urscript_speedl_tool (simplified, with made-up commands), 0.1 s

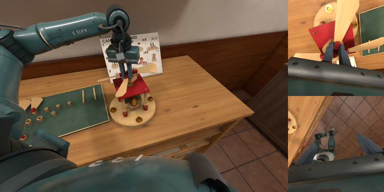R 402 21 138, 0 100 0, 92 0 -39, 110. L -73 296 413, 2 100 7, -99 1 15, 16. Base. Head 23 46. Camera 556, 0 72 70, 100 0 0

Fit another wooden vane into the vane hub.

right: speedl(in_tool([0.000, 0.000, 0.000, 0.00, 0.00, 0.00]), a=5)
right: rq_move(0)
left: speedl(in_tool([0.005, -0.002, -0.071, 0.00, 0.00, 0.00]), a=5)
left: rq_move(218)
set_base([0.000, 0.000, 0.00])
set_head([0.00, 0.00])
